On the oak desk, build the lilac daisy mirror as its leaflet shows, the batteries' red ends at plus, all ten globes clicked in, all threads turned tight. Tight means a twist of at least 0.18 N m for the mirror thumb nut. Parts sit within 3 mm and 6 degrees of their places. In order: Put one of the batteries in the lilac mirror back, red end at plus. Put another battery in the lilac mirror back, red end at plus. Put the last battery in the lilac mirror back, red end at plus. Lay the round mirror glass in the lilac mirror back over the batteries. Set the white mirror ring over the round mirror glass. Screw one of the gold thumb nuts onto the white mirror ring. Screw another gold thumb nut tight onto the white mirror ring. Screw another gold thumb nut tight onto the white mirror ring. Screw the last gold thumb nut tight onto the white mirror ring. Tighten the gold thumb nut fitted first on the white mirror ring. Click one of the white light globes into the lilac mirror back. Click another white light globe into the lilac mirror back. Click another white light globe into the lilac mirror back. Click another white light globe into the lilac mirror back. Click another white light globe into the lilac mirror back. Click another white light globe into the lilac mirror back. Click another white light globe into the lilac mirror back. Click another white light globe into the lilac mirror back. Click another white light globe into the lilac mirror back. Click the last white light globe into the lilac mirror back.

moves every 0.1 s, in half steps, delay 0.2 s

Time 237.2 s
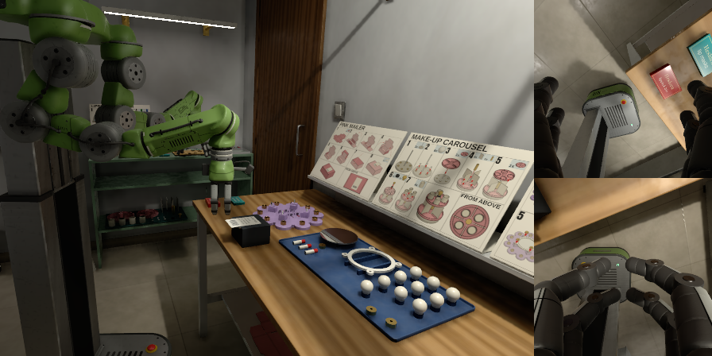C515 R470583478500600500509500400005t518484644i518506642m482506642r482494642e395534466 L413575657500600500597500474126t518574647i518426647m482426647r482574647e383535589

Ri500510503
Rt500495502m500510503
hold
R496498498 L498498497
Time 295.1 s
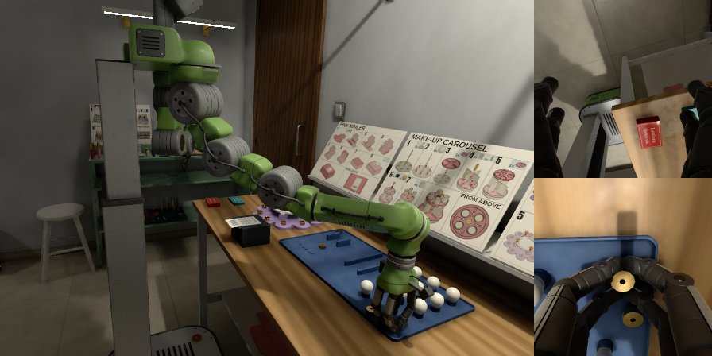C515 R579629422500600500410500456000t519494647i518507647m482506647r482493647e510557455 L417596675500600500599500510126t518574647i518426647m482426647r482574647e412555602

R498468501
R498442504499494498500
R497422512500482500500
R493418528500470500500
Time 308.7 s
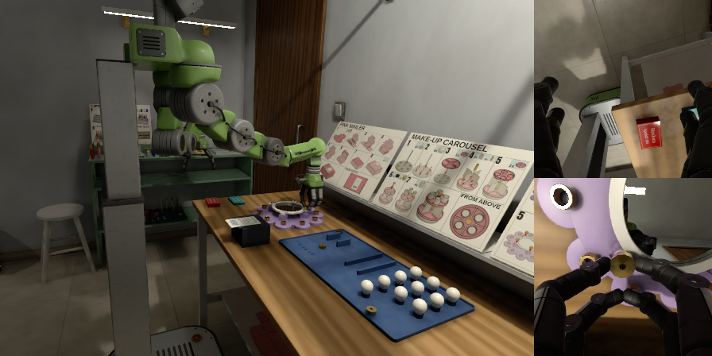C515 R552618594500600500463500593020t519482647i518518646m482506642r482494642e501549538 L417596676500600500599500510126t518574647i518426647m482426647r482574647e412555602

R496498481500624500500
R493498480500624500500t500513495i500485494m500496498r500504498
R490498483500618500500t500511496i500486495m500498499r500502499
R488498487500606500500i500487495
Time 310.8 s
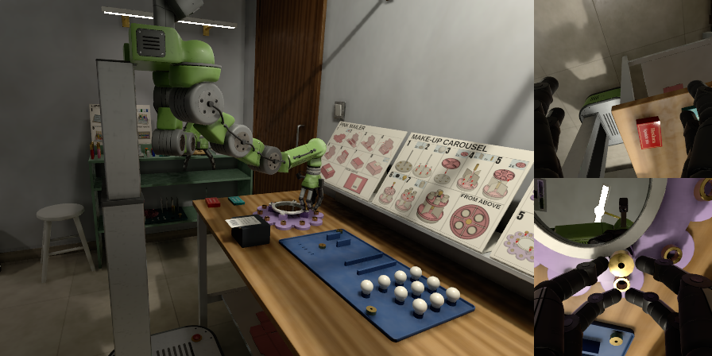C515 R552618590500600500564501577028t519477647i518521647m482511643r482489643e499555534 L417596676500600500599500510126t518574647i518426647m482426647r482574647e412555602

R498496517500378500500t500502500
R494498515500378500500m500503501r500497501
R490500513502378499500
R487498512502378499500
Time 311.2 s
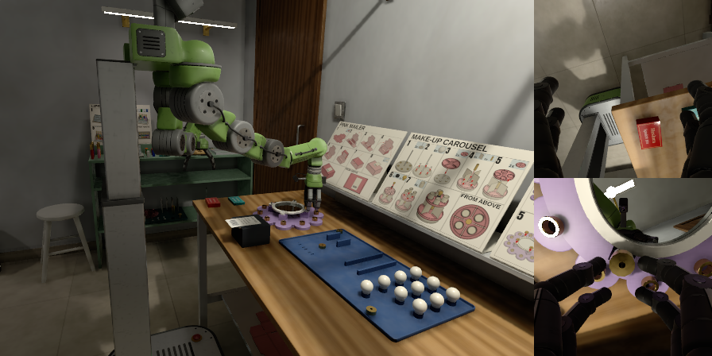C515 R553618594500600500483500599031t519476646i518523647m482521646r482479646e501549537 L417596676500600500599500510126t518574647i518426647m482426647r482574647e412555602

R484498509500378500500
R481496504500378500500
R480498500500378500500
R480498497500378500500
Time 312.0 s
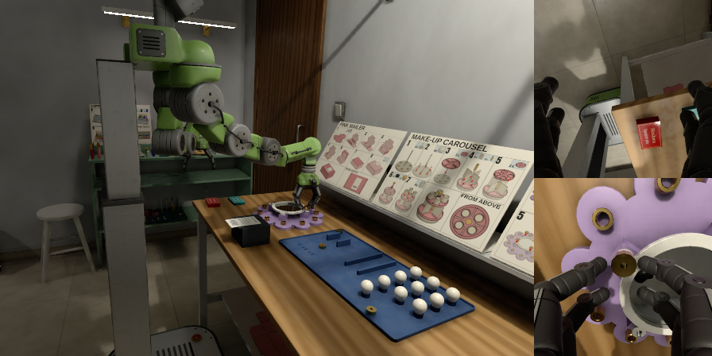C515 R547618597500600500406500467030t519477647i518523647m482523647r482477647e498549538 L417596676500600500599500510126t518574647i518426647m482426647r482574647e412555602

R488500481500378500500
R494500479500378500500
R499498478500378500500
R502498479500378500500
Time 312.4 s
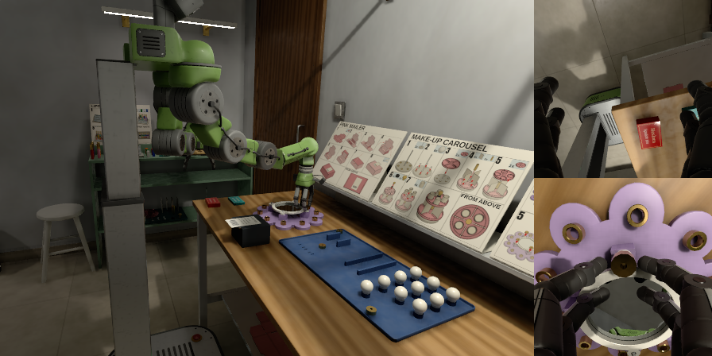C515 R544618595500600500465500406030t519477647i518523647m482523647r482477647e495552535 L417596676500600500599500510126t518574647i518426647m482426647r482574647e412555602

R504498479500378500500
R508500481500378500500
R511498484500386500500t500503500i500497500m500497500r500503500
R507498490500426500500t500505500i500495500m500495500r500505500
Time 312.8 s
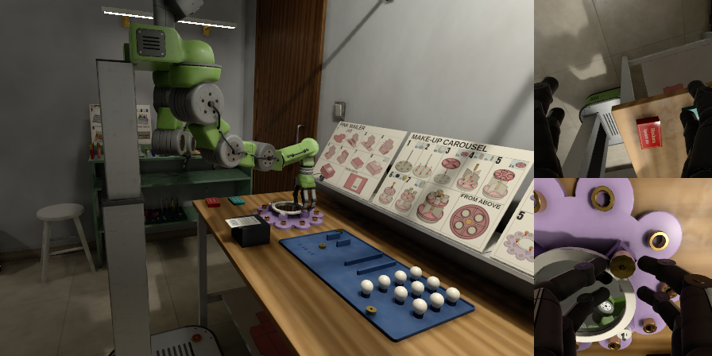C515 R545618591500600500549500413030t519477647i518523647m482523647r482477647e494553532 L417596676500600500599500510126t518574647i518426647m482426647r482574647e412555602

Rt500505500i500495500m500495500r500505500
R498498497500498500500t500505500i500495500m500495500r500505500
R497498500500514500500t500505498i500492497m500492497r500508497
R492498503500550500500t500513494i500480491m500482492r500518492
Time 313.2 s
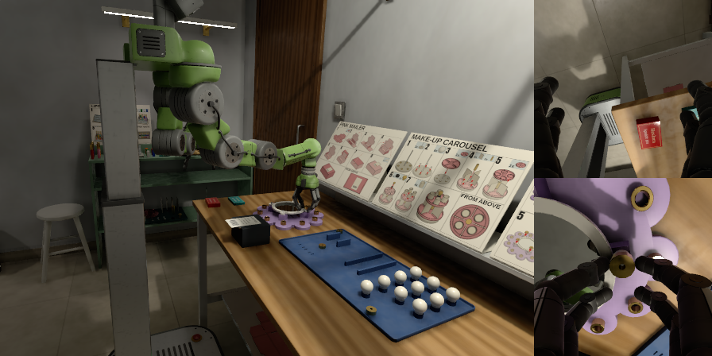C515 R546618589500600500587500451023t519480647i518520647m482519647r482481647e495551531 L417596676500600500599500510126t518574647i518426647m482426647r482574647e412555602

R490498507500590500500t500520490i500470485m500474486r500526486
R488498511500612500500t500520491m500479489r500521489
R491498514500616500500t500522491i500469485m500483492r500517492
R494498515500618500500
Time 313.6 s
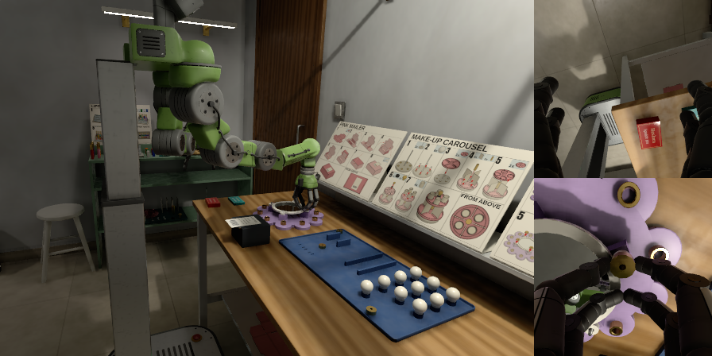C515 R545618590500600500566500425019t518482646i518518646m482506641r482494641e494552532 L417596676500600500599500510126t518574647i518426647m482426647r482574647e412555602

R496496515502618499500
R501498514502618499500t500520491i500470486m500484492r500516492
R505498514500616500500t500518492i500473487m500487493r500513493
R510496513500616500500t500516493i500475489m500489494r500511494
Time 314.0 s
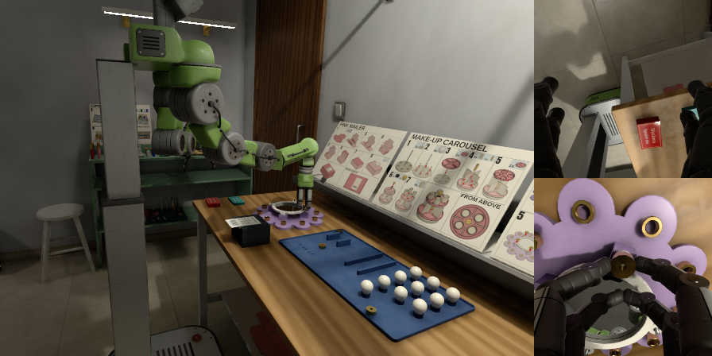C515 R544618593500600500489500401019t518483646i518518646m482505642r482495642e494553534 L417596676500600500599500510126t518574647i518426647m482426647r482574647e412555602

R511496512500616500500t500515494i500477490m500491495r500509495
R513498508502618499500t500514494i500478491m500492496r500508496
R515498504502618499500
R516496501502616499500t500514495i500479492r500507497
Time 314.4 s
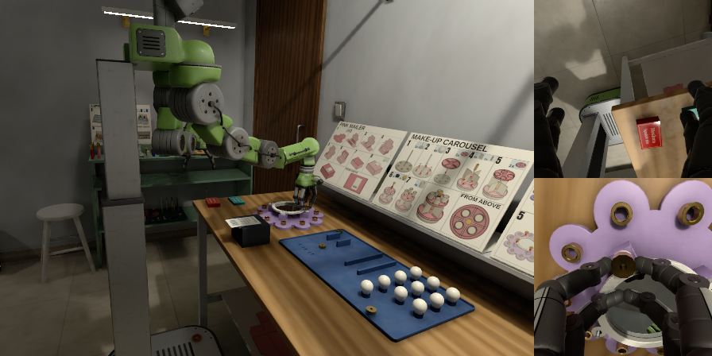C515 R546618596500600499419499441019t518483646i518518646m482506642r482494642e497551537 L417596676500600500599500510126t518574647i518426647m482426647r482574647e412555602

R516496498500616500500
R515498494500618500500m500492497
R516498491500618500500
R513498488500616500500t500512495i500481492m500494497r500506497
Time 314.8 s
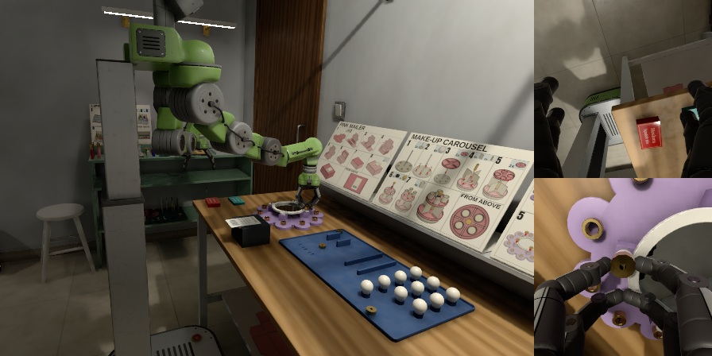C515 R549618597500600500402500520020t518483647i518518646m482506642r482494642e499548539 L417596676500600500599500510126t518574647i518426647m482426647r482574647e412555602

R511496484502616499500i500482493m500496498r500504498
R507498482502618499500t500511496i500484494m500497498
R506498481500618500500r500503498
R500498480500616500500t500512495i500483494m500495498r500505498
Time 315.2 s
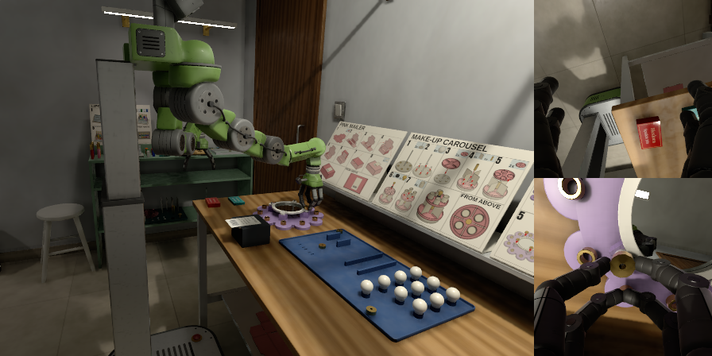C515 R552618595500600500448500586020t518482647i518518646m482506643r482494643e501548538 L417596676500600500599500510126t518574647i518426647m482426647r482574647e412555602

R497498480500616500500
R493496480500618500500t500514494i500482492m500494497r500506497
R491498482500616500500i500482492m500493497r500507497
R488498484500612500500t500515494i500481492
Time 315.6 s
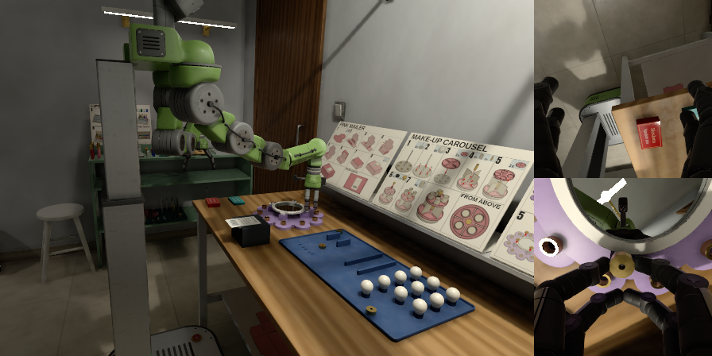C515 R553618592500600500529500596020t518482647i518517647m482506643r482494643e500553535 L417596676500600500599500510126t518574647i518426647m482426647r482574647e412555602

R486496488500600500500i500480492m500492496r500508496
R490496493500568500500t500516493i500479491m500491495r500509495
R494498495500536500500r500509496
Rt500516494m500491496
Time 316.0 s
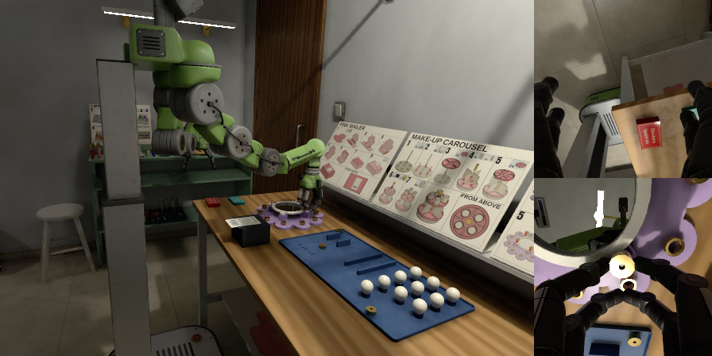C515 R551618589500600500588500548020t518482647i518517646m482506643r482494642e498557533 L417596676500600500599500510126t518574647i518426647m482426647r482574647e412555602

Rt500517493i499478490
Ri499477490m500490495r500510495
hold
Rt500512495i500483493m500493496r500507496
Rt500504499i500494498m500497499r500502499
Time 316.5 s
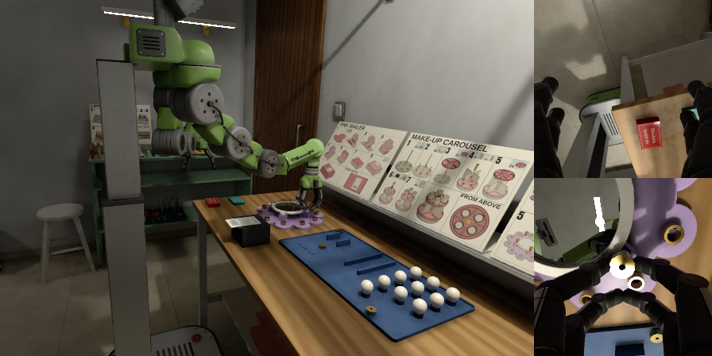C515 R550618589500600500594500533021t518481647i518518647m482506642r482493642e497558532 L417596676500600500599500510126t518574647i518426647m482426647r482574647e412555602

Rt500499500i500501500m500501500r500499500
R500496497500498500500t500499500i500501500m500501500r500499500
R500494497500496500500t500499500i500502500m500502500r500498500
R500480497t500498500i500502500m500502500r500498500
R498464494502498499500t500501500i500499500m500508504r500492504
R500456473502486499500t500507498i500491498m500502502r500499502
R500460447500472500500t500512496i500483494m500493498r500508498
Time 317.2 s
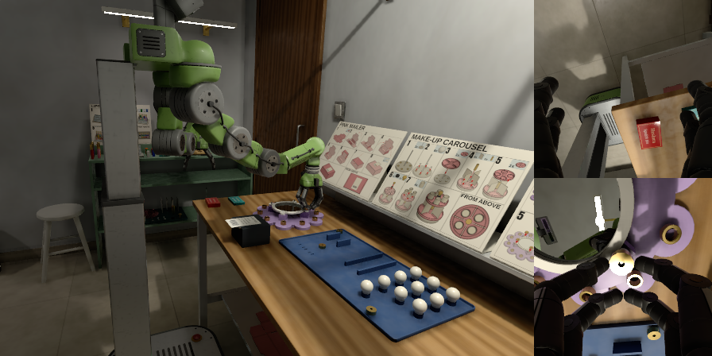C515 R550615589500600500594500535026t518479647i518520647m482508643r482491643e498558532 L417596676500600500599500510126t518574647i518426647m482426647r482574647e412555602

R502470426498466501500t500502500i500499500m500505501r500495501
R503482415498464501500m500507502
R506494408498462501500r500491503
R504498406498462501500
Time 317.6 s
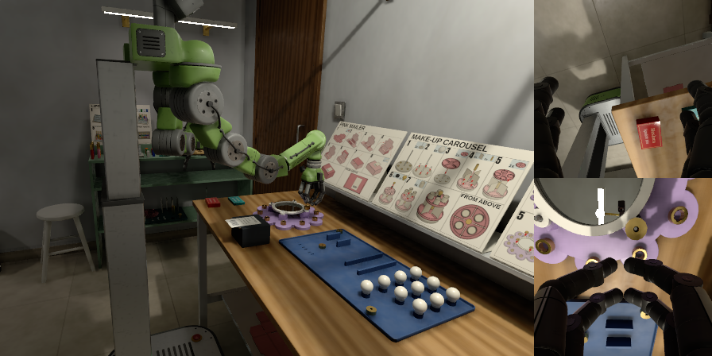C515 R551608578501600501585499552009t518486645i518511644m482511645r482489644e496562527 L417596676500600500599500510126t518574647i518426647m482426647r482574647e412555602

R505500404498462501500
R504500402498462501500
R505500401497462502500
R504500402497462502500
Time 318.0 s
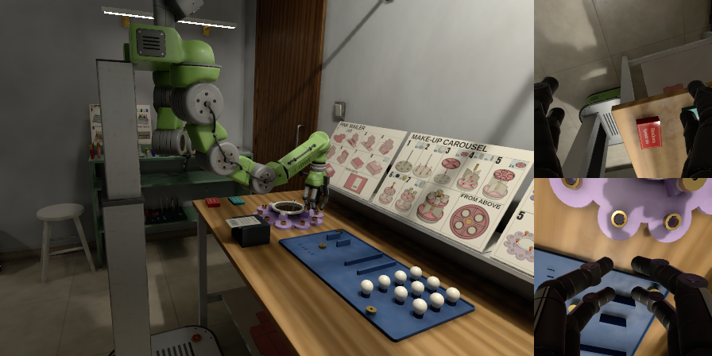C515 R552607560501600501569499573017t518483647i518517646m482516646r482483647e493568516 L417596676500600500599500510126t518574647i518426647m482426647r482574647e412555602

R505504404498462501500
R505510401498460501500
R505518401498462501500
R504528406497464500500
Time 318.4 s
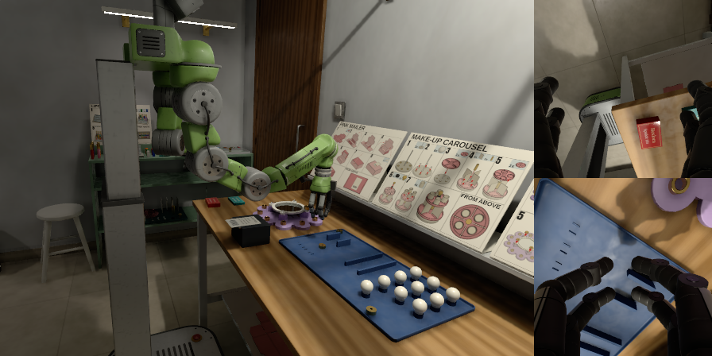C515 R553608540500600501547499588018t518483647i518517646m482517646r482483647e490570505 L417596676500600500599500510126t518574647i518426647m482426647r482574647e412555602

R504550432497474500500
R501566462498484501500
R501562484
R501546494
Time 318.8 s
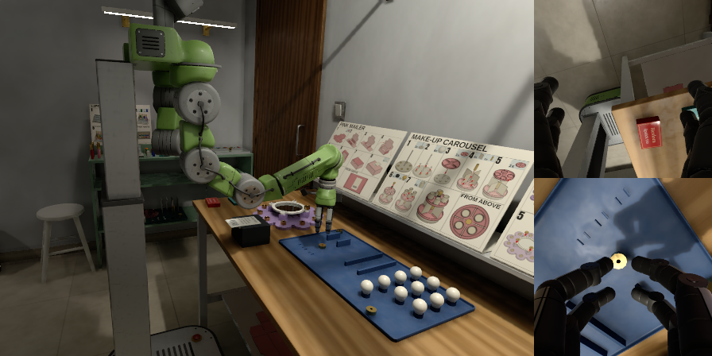C515 R554616524500600500526500597018t518483647i518517646m482517646r482483647e486574497 L417596676500600500599500510126t518574647i518426647m482426647r482574647e412555602

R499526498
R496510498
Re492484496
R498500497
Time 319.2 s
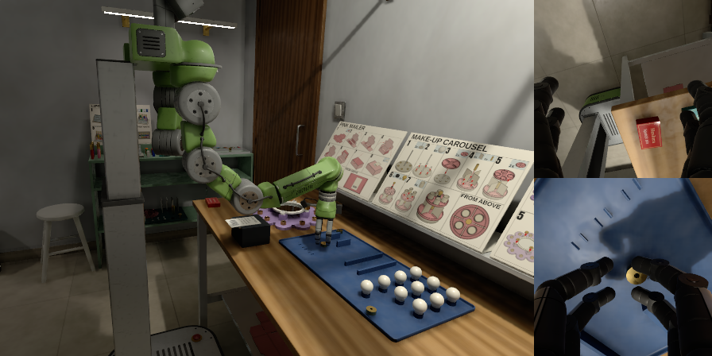C515 R554624523499600500524500597018t518483647i518517646m482517646r482483647e485578496 L417596676500600500599500510126t518574647i518426647m482426647r482574647e412555602

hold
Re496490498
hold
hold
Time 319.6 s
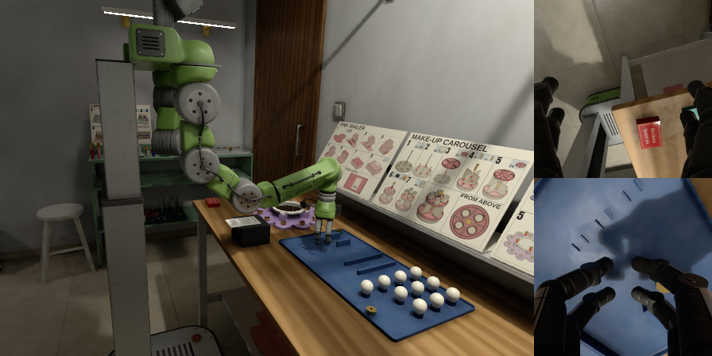C515 R554624523500600500525500597018t518483647i518517646m482517646r482483647e484577495 L417596676500600500599500510126t518574647i518426647m482426647r482574647e412555602

R499486498
R499470498
R499450498
R499436498
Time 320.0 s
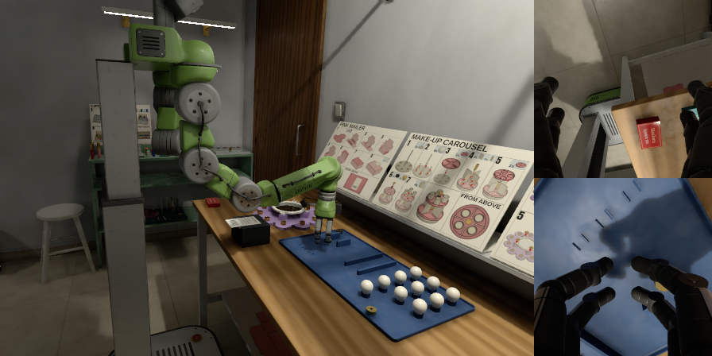C515 R554623523500600500525500597018t518483647i518517646m482517646r482483647e484576495 L417596676500600500599500510126t518574647i518426647m482426647r482574647e412555602

R499428498
R499430498500500500500
R499442498
R499460498
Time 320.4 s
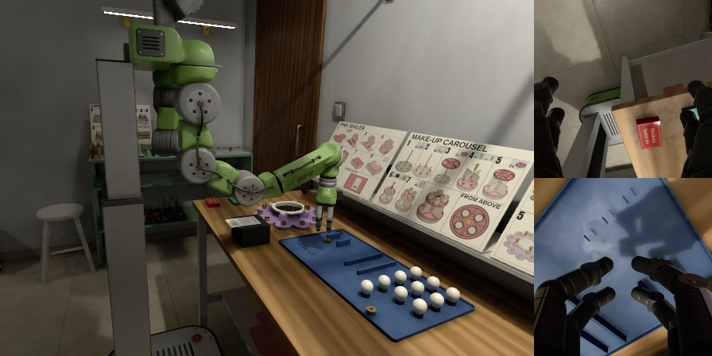C515 R554610523500600500525500597018t518483647i518517646m482517646r482483647e485571496 L417596676500600500599500510126t518574647i518426647m482426647r482574647e412555602

R500478497
hold
hold
hold
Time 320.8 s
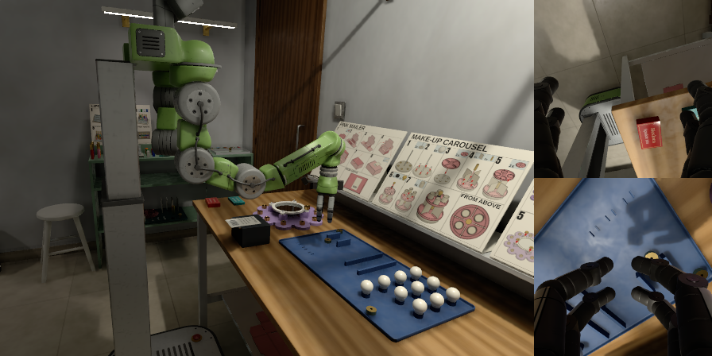C515 R554603523500600500525500597018t518483647i518517646m482517646r482483647e486566496 L417596676500600500599500510126t518574647i518426647m482426647r482574647e412555602

R502502503500468500500
R504506509500434500500
R506510511500414500500
R507512512500408500500
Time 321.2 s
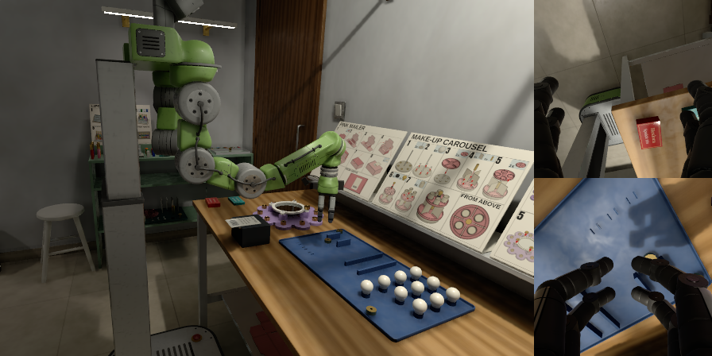C515 R555603524500600500510500599018t518483647i518517646m482517646r482483647e487565497 L417596676500600500599500510126t518574647i518426647m482426647r482574647e412555602

R507512512502406499500
R507510512502404499500
R507510512500404500500
R507510512500406500500
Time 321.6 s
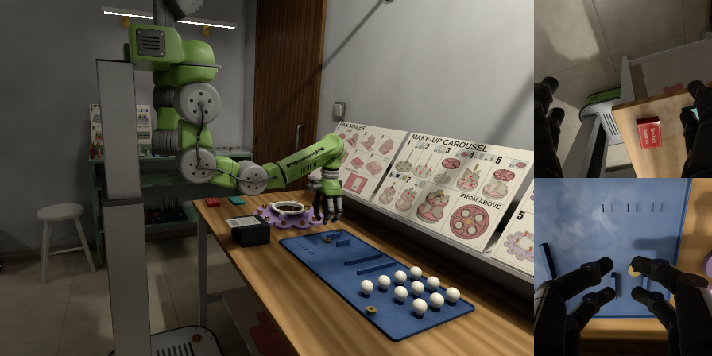C515 R556606526500600500448500585018t518483647i518517646m482517646r482483647e488563498 L417596676500600500599500510126t518574647i518426647m482426647r482574647e412555602

R508512511502406499500
R508510511502406499500
R508510511502404499500
R507510512502404499500
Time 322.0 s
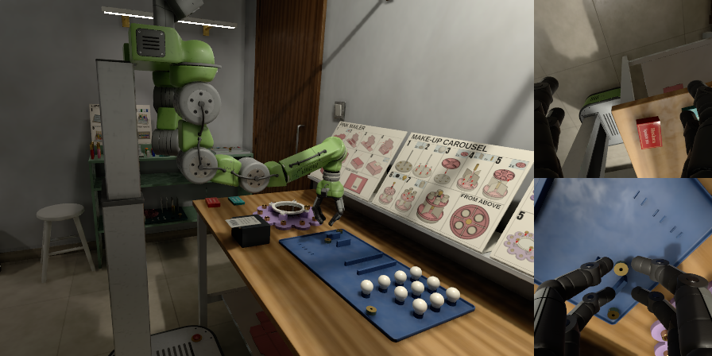C515 R558608529500600500406500533018t518483647i518517646m482517646r482483647e489561499 L417596676500600500599500510126t518574647i518426647m482426647r482574647e412555602

R507512512502406499500
R507512512499406498500
R507514510499406498500
R506516511502408499500
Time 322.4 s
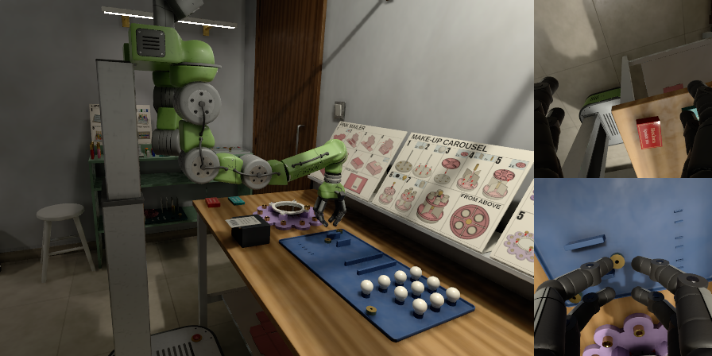C515 R560611532500600500406500467018t518483647i518517646m482517646r482483647e490559500 L417596676500600500599500510126t518574647i518426647m482426647r482574647e412555602

R506518508502430499500
R502520503502456499500
R500516500500480500500
R499508498500492500500
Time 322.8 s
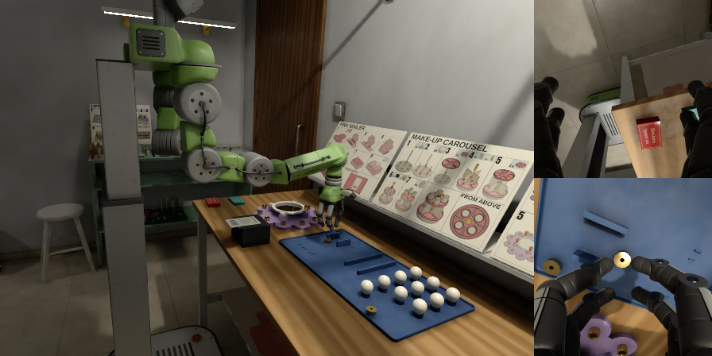C515 R561614535500600500439500421018t518483647i518517646m482517646r482483647e492557502 L417596676500600500599500510126t518574647i518426647m482426647r482574647e412555602

hold
hold
R499502496502488499500
R499510496500476500500
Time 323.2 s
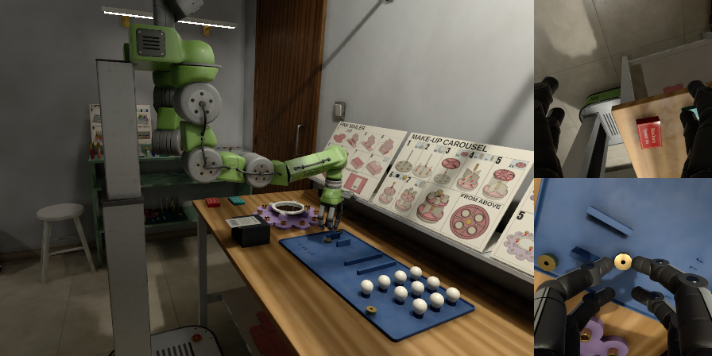C515 R561616535500600500444500417018t518483647i518517646m482517646r482483647e492558502 L417596676500600500599500510126t518574647i518426647m482426647r482574647e412555602

R498522497500478500500
R499532498
R499540498
R499542498
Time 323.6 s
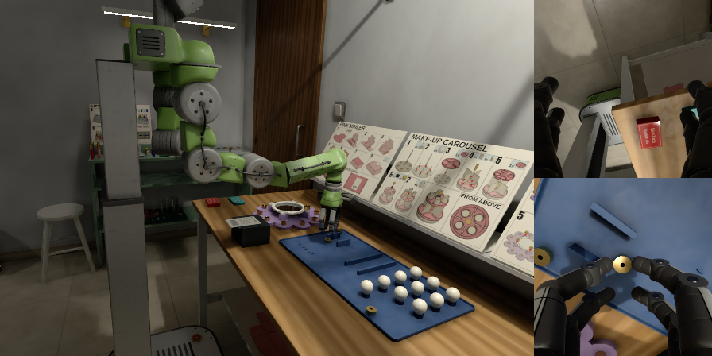C515 R561619535500600500455500411018t518483647i518517646m482517646r482483647e492558502 L417596676500600500599500510126t518574647i518426647m482426647r482574647e412555602

R499540498502498499500
R500532497t500503500i500498500m500498500r500503500
R500520497t500505500i500496500m500496500r500504500
Rt500505500i500496500m500496500r500505500
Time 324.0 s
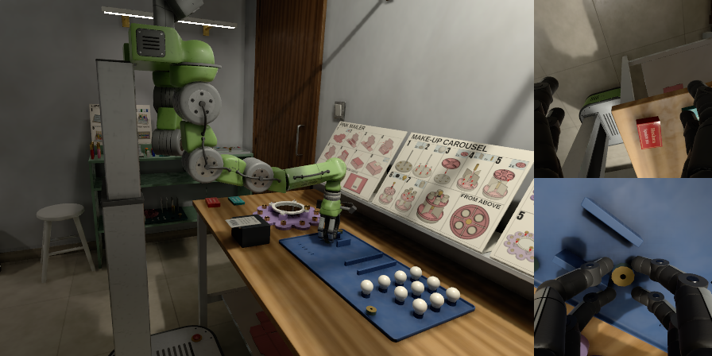C515 R561628535500600500455500410017t518483647i518517646m482517646r482484646e492562502 L417596676500600500599500510126t518574647i518426647m482426647r482574647e412555602

Rt500505500i500496500m500496500r500505500
Rt500505500i500495500m500496500r500505500
Rt500505500m500496500r500506500
Rt500505500i500495500m500495500
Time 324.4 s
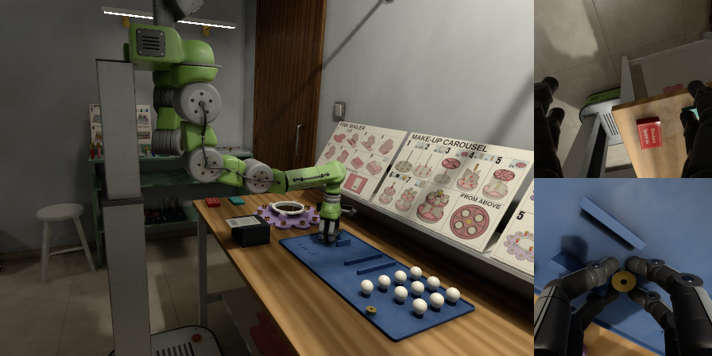C515 R562629535500600500456500410007t518489647i518512646m482512646r482487647e492563502 L417596676500600500599500510126t518574647i518426647m482426647r482574647e412555602

Rt500504500i500495500m500495500r500507499
Ri500495500m500495500r500507499
Rt500504498i500495498m500495498r500507497
Rt500510495i500487493m500488494r500515493
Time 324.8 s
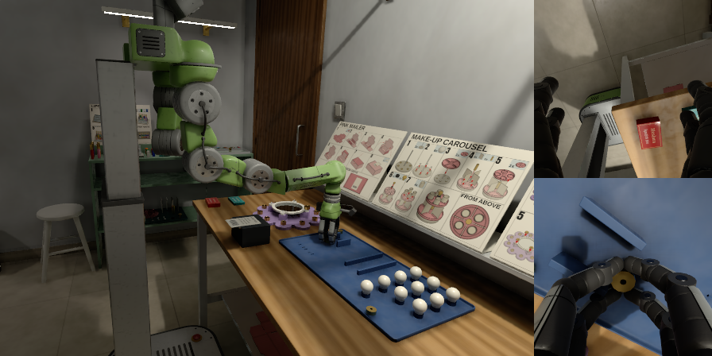C515 R562629535500600500455500410000t518494647i518508647m482508647r482491647e492563502 L417596676500600500599500510126t518574647i518426647m482426647r482574647e412555602

Rt500515493i500480490m500481490r500521489
R499498496t500515493i500480489m500481490r500521489
R499482496
R498460497500498500500i500483491m500485492
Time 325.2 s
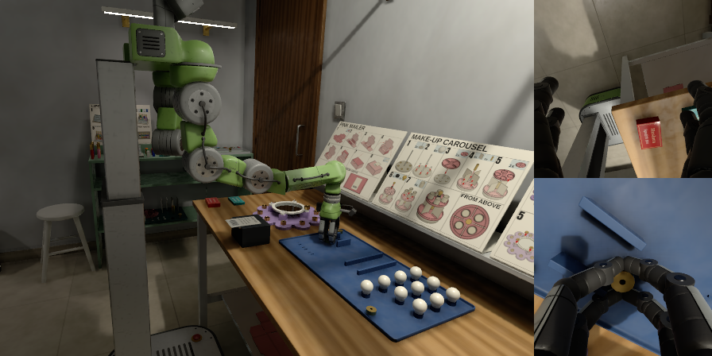C515 R562629535500600500455500410000t519496646i518506646m482504645r482493646e492563502 L417596676500600500599500510126t518574647i518426647m482426647r482574647e412555602

R495432504500484500500t499508496i500489495m500491496r500513494
R488416514500466500500t499509495i500488494m500490495r500514493
R472418536500448500500t499511494i500486493m500488494r500516492
R456432561498434501500t500512494i500484492m500486493r500518491
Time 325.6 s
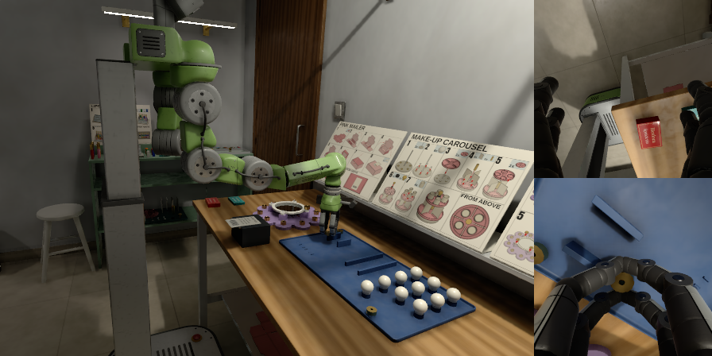C515 R561620535501600500462501408000t519497646i518503645m482502644r482495646e491560502 L417596676500600500599500510126t518574647i518426647m482426647r482574647e412555602

R445454577498432501500t500513493i500483491m500485492r500518490
R440472586500434503500
R436488588500440503500t499512494i500485493m500487493r500517491
R436494588501442502500t499512494r500517491
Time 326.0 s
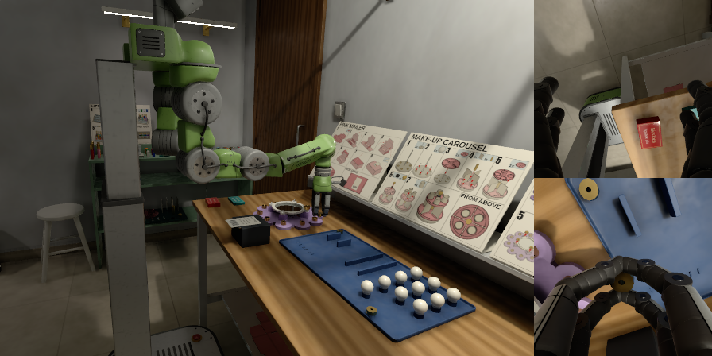C515 R552608548501600500505500400000t519497646i518503645m482502644r482496646e488554505 L417596676500600500599500510126t518574647i518426647m482426647r482574647e412555602

R436498588503444500500t499513493i500484492m500485492r500519490
R436498588503444500500t499511494i500487493m500488494r500516492
R436500588500444500500
R438498587500444500500i500486493m500487494r500517491
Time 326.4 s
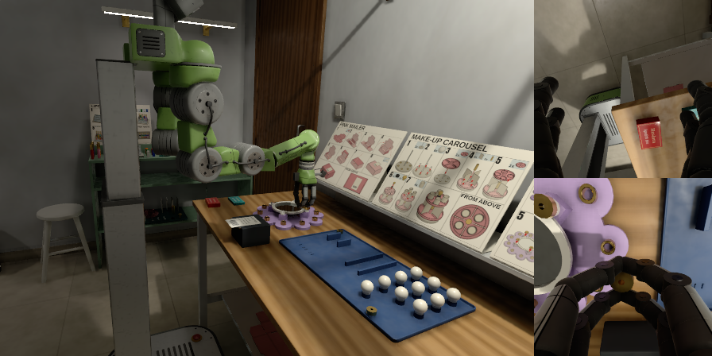C515 R539607567500600500545500411000t519497646i518503645m482502644r482495646e484552513 L417596676500600500599500510126t518574647i518426647m482426647r482574647e412555602

R438498587501446502500t500512494i500484492m500486493r500518490
R438500587503446500500
R437502585503446500500i500485492m500488493r500516491
R439504581503446500500t499511495i500487494m500489494r500516492
